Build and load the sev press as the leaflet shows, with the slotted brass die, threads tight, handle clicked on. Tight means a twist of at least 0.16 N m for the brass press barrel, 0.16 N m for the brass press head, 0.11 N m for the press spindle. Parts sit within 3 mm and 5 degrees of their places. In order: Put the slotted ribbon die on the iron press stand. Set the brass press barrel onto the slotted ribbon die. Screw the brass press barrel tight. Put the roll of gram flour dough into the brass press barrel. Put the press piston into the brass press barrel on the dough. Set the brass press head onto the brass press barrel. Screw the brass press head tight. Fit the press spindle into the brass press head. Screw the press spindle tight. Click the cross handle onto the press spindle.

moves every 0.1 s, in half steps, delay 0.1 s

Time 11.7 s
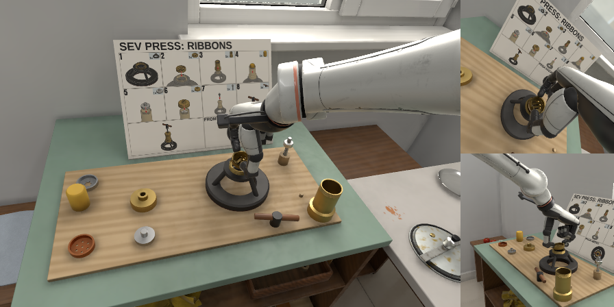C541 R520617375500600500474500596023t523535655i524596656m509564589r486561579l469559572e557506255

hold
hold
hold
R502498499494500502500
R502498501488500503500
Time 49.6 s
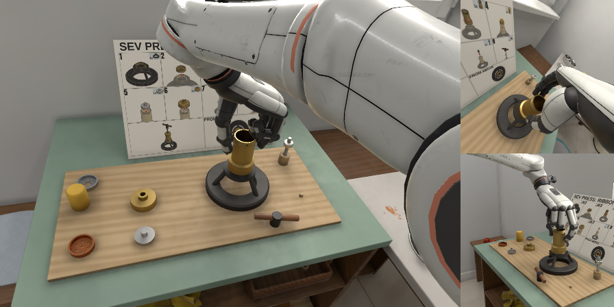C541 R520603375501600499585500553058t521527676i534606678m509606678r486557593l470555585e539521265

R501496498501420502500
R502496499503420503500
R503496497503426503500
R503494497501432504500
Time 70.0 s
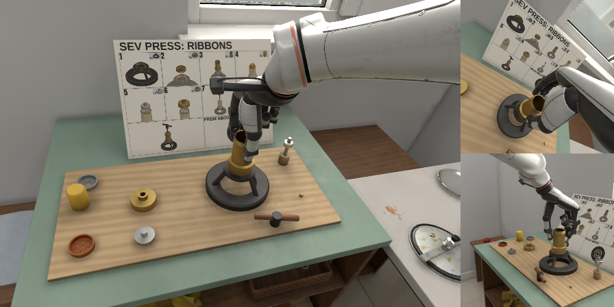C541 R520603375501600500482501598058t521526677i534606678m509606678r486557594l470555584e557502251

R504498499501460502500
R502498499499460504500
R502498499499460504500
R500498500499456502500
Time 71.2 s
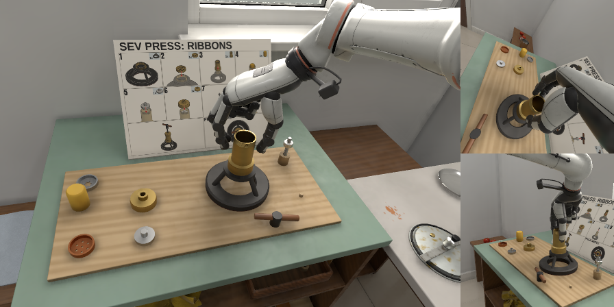C541 R520603375500600502401500513058t521526677i534606678m509606678r486557594l470555584e564521272

R501500498496450501500
R499500496496468501500
R501500496498488501500
hold
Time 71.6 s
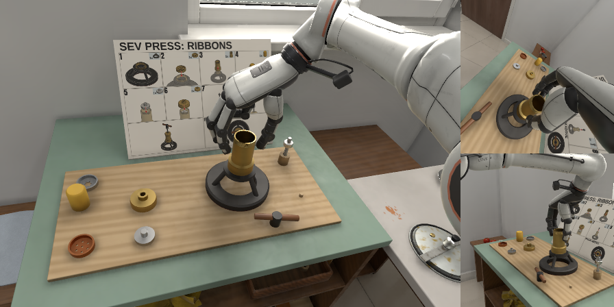C541 R520603375499600501401500484058t521526677i534606678m509606678r486557594l470555584e563536282

R501500498498500499500
hold
R499498498
hold
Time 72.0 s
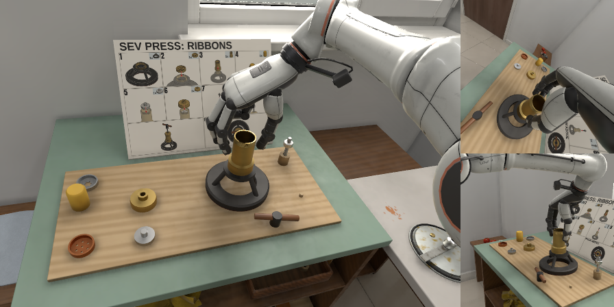C541 R520603375500600500401500483058t521526677i534606678m509606678r486557594l470555584e563538283

hold
Rt500504500i500494500m500495500
Rt500505500
Rt500505500i500494500m500495500
Rt500504500i500494500m500495500
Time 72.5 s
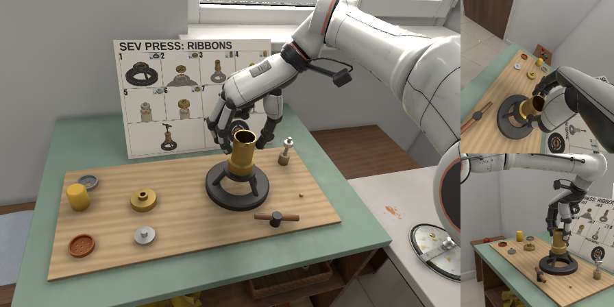C541 R520603375500600500401500483052t521529677i534602678m509603678r486557594l470555584e563538283

Rt500504500i500494500m500495500
Rt500499500i500494500m500495500
Ri500499500m500495500
Rm500494500
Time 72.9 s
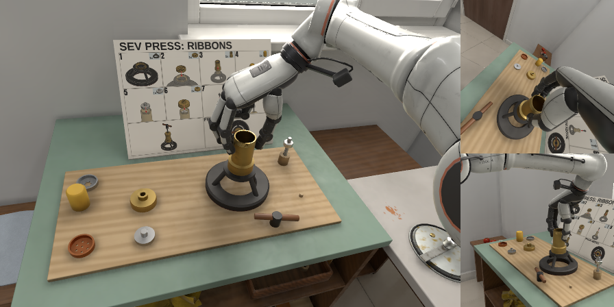C541 R520603375500600500401500483044t521531677i534596679m509597678r486557594l470555584e563538283

Rt501508499i499495499m500498499r500500499
Rt501515498i499491498m500495498r500500496l501501497
Rt501521496i499488497m500492496l501501496
Rt501518496i499490497r500500496
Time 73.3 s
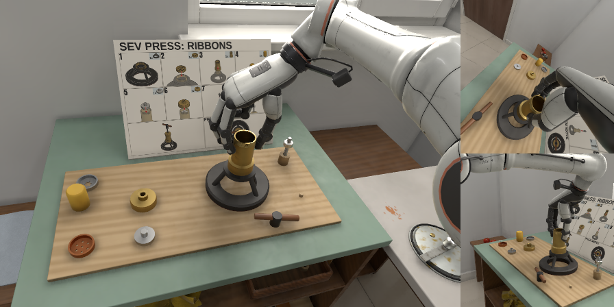C541 R520603375500600500401500483041t521532677i534595679m509595678r486557592l470556583e563538283

R501498498500508500500t501514497i499491497m500494497r500500496l501501496
R501498498500528500500t501515497i498490498m500493498r500500496
R502498499502544499500t502517497i498490498r500501496l501501497
R501498498502550499500t503519496m500491497r500501496l500501497
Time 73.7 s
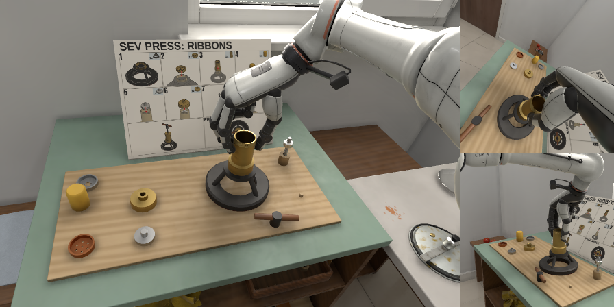C541 R520603375500600499400500497041t520533676i534595678m509595678r486557587l470557578e563533280

R501498498502556499500i498489497r500501496l500501497
R502498499502568499500r499501496l500501497
R501498498504576499500r499501497l500501497
R501498498504572499500
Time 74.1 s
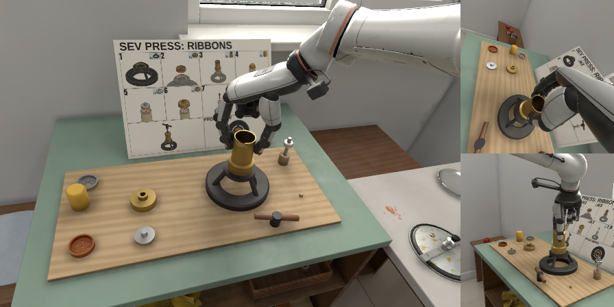C541 R520603375500600498407501536040t521533677i534595678m509595678r486558583l470558575e564517269

R501498498504562499500m499492497r500502498
R501498498503558497500
R501498498503554497500
R501498498503546497500r499502499l500500499
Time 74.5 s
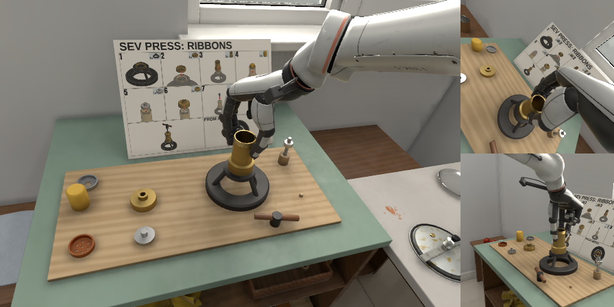C541 R520603375499600499439500580040t521533676i534595678m508595677r486560580l469559573e562506257

R501498498501540498500
R501498498501540498500
R501498498501540498500
R501500498501540498500
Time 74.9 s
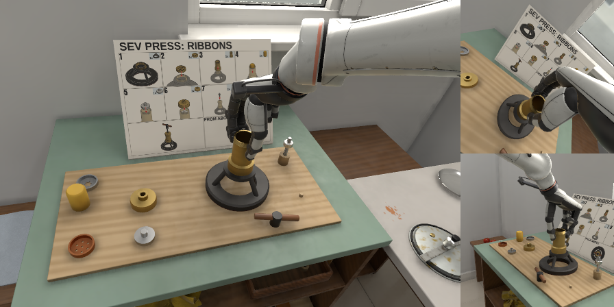C541 R520603375499600500467500594040t521533676i534595678m508595677r485561579l469559572e560503252

R501500498501542496500
R499498498501540496500
R499498498501540498500
R499498498499546498500
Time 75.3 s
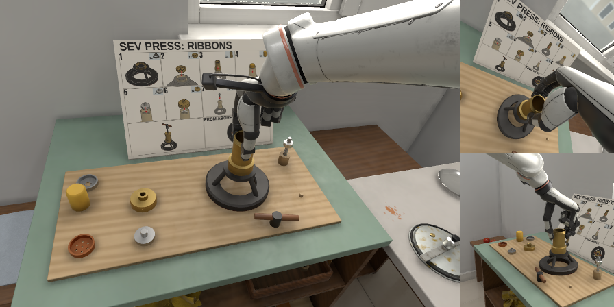C541 R520603375499600500497500600040t521533676i534595678m508595677r485561579l469559572e557502250

R499498498499558496500
R501498498501564496500
R499498498501570496500
R500498500499578496500
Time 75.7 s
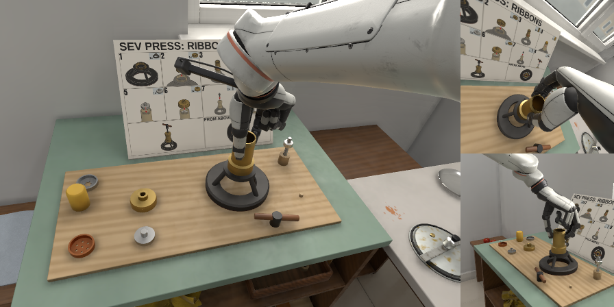C541 R520603375499600500540500592040t521533676i534595678m508595677r485561579l469559572e551505252

R500498500499580496500
R500498500499578496500
R498498501499578498500
R498498501499566498500
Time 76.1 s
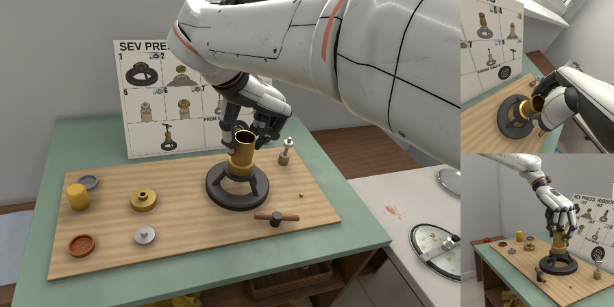C541 R520603375499600500585500553040t520533676i534595678m508595677r485561579l469559572e542515261

R498498501499550498500
R500498500498542499500
R500496500498540499500
R498498501499538498500
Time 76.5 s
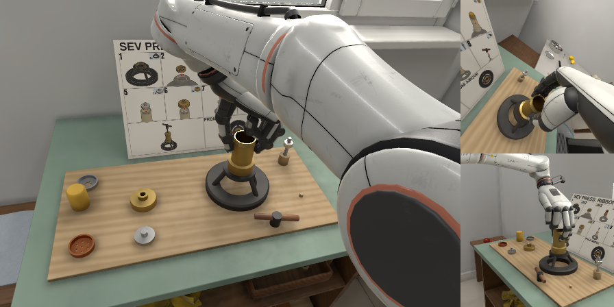C541 R521603375500600500598500518040t519533676i534595678m508595677r485561579l469559572e536531271

R498498499500522500500t506518496m500492498
hold
hold
hold
